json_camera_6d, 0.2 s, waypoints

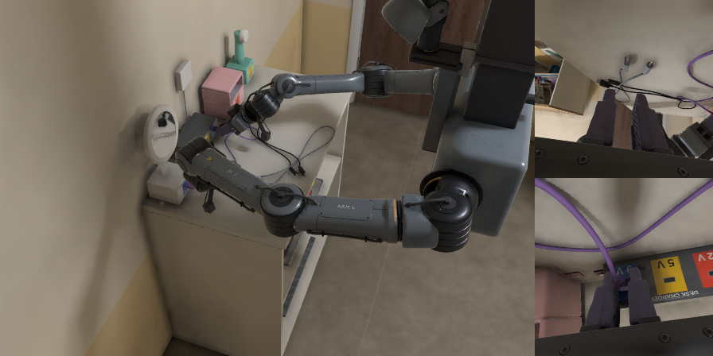R -143 -156 1943, -66 31 68, -34 69 -64, 16. L -60 5 1719, 53 6 85, -72 -50 49, 22. Base. Camera 1345, -1 -69 -73
{"right": {"position": [-0.143, -0.156, 1.943], "rotation": [0.668, 0.658, 0.349, -0.339, 0.686, -0.644], "gripper": 0.016}, "left": {"position": [-0.060, 0.005, 1.719], "rotation": [-0.452, 0.866, 0.216, -0.719, -0.497, 0.486], "gripper": 0.022}, "base": [0.000, 0.000, 0.000]}

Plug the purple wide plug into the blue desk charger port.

{"right": {"position": [-0.150, -0.161, 1.941], "rotation": [0.653, 0.667, 0.360, -0.342, 0.683, -0.646], "gripper": 0.000}, "left": {"position": [-0.062, 0.004, 1.719], "rotation": [-0.453, 0.865, 0.216, -0.719, -0.498, 0.485], "gripper": 0.022}, "base": [0.000, 0.000, 0.000]}
